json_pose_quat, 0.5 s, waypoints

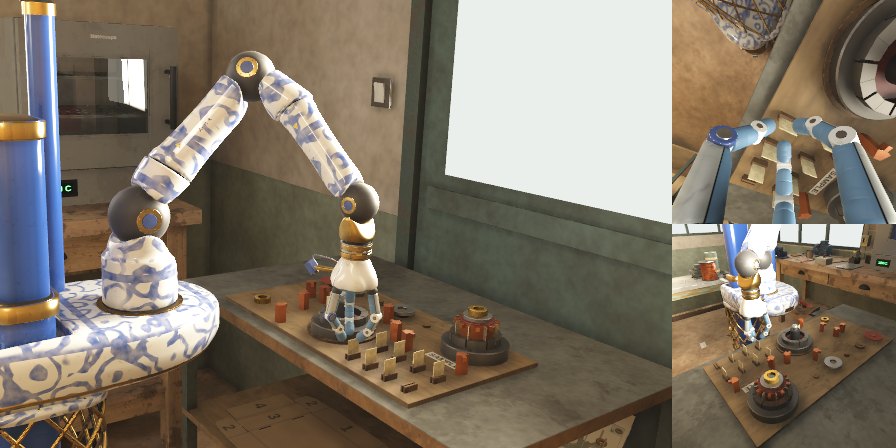R 370 -261 65, -1 1 -100, 100 -5 -1, 24, tips 0 -20 147, 17 10 146, -17 10 147. Base. Camera -487 -1284 583, 60 76 -23, 79 -61 5
{"arm": {"position": [0.370, -0.261, 0.065], "rotation": [0.004, -0.724, -0.690, 0.000], "gripper": 0.024, "thumb": [0.000, -0.020, 0.147], "index": [0.017, 0.010, 0.146], "middle": [-0.017, 0.010, 0.147]}, "base": [0.000, 0.000, 0.000]}

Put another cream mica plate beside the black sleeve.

{"arm": {"position": [0.369, -0.262, 0.050], "rotation": [0.003, -0.718, -0.696, -0.001], "thumb": [0.000, -0.019, 0.147], "middle": [-0.016, 0.010, 0.147]}}
